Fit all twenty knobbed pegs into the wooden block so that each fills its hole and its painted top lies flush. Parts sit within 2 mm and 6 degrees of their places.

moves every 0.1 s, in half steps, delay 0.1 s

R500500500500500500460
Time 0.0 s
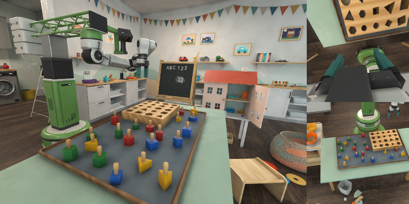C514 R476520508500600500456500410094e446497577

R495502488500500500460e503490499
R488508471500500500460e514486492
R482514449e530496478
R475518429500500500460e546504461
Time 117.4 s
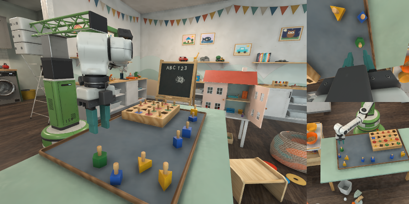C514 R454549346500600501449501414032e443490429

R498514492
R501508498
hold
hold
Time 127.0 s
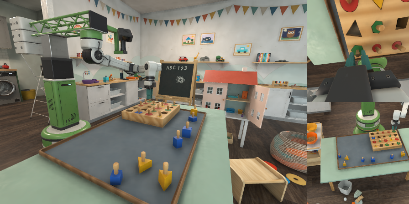C514 R489557507500600500459500409025e445504576

R500468500
R500474500
R498486499
hold
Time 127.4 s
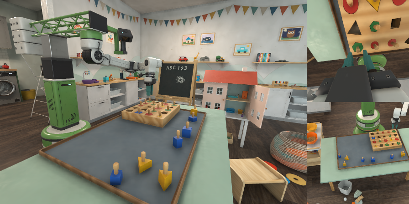C514 R489551507500600500460500409032e446500576

R500500500
hold
R500498500
R500488500e500488500
R500472500e500472500
R500460500e500460500
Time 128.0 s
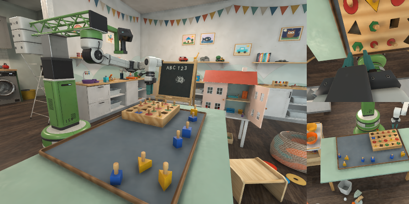C514 R489549507500600500459500409032e446499576

R500456500e500456500
R500458500e500458500
R498470499e499470502
hold
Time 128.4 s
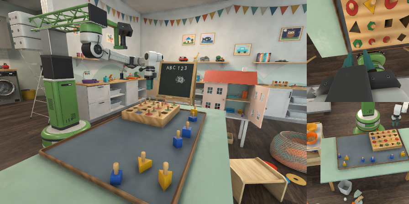C514 R490540507500600500459500409032e446490576

R500498500
hold
hold
hold
B501499500
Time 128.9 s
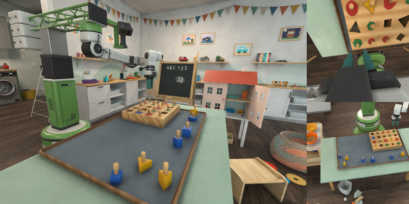C514 R489539507500600500459500409032e446488576

B506493500
B513484500
B521474500
B528466500
